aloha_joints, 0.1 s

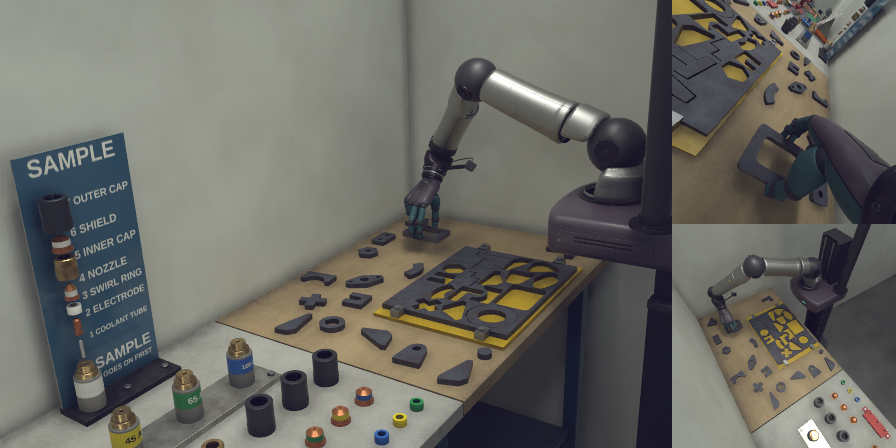R joints 5 70 -33 68 -112 -81 36, 579 -113 51, 1 1 -100, 5 100 1, 72, tips 14 3 125, 24 90 125, 6 90 125, -10 40 61, -21 40 55. Torso joints 788. Base. Camera -361 1495 723, 58 -75 -33, -80 -59 -6
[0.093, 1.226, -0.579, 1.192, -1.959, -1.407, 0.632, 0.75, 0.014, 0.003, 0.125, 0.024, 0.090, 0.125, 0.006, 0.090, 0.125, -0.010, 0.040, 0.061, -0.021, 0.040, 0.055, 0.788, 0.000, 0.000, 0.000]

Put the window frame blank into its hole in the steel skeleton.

[-0.012, 1.129, -0.590, 1.406, -2.068, -1.419, 0.392, 0.59, 0.017, 0.041, 0.119, 0.023, 0.071, 0.124, 0.006, 0.073, 0.122, -0.010, 0.040, 0.059, -0.021, 0.041, 0.054, 0.788, 0.000, 0.000, 0.000]
